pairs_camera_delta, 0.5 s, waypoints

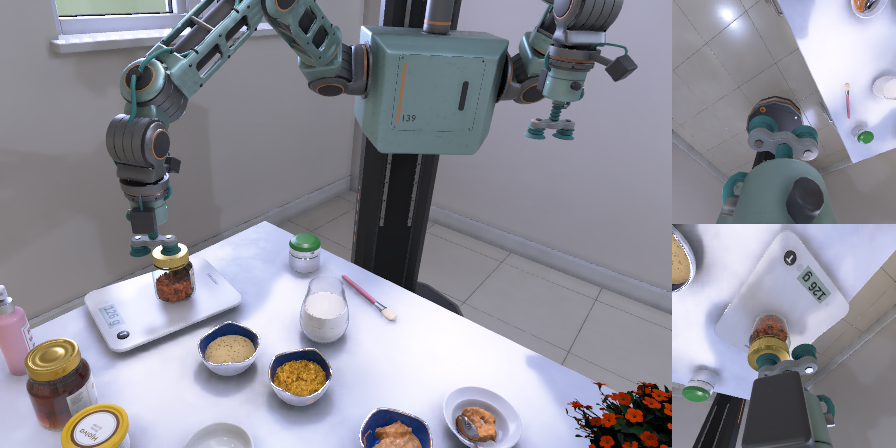R -295 47 774, -5 87 48, -99 1 -12, 0. L 334 -137 742, -6 87 48, -99 0 -13, 40. Camera 534, 6 -87 -48

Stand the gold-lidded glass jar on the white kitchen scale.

R: position x=+0 y=-8 z=-5 rotation rx=-0.1 ry=-0.6 rz=+1.1 grip=+40 | L: position x=+0 y=+0 z=+0
